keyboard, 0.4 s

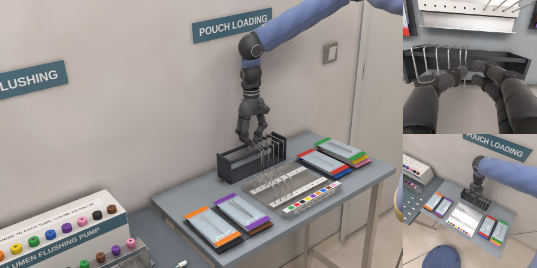R 149 723 1410, 1 100 -2, -82 0 -57, 7, tips 0 -15 176, 15 15 178, -15 14 178. Base. Camera 859, -3 44 90, 100 6 0

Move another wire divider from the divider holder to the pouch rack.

> a4 w9 x1
